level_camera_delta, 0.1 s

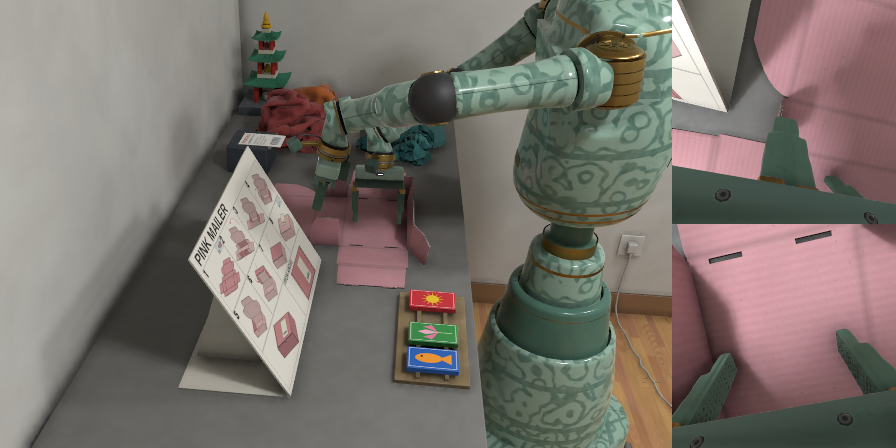R 110 836 1467, -2 95 -31, -100 0 6, 92. L -28 755 1382, -24 97 1, 8 1 100, 0. Base. Camera 1659, 1 50 86, 100 -2 0

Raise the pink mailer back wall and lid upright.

R500512500500500501500 L474529501500500501501 B500500500
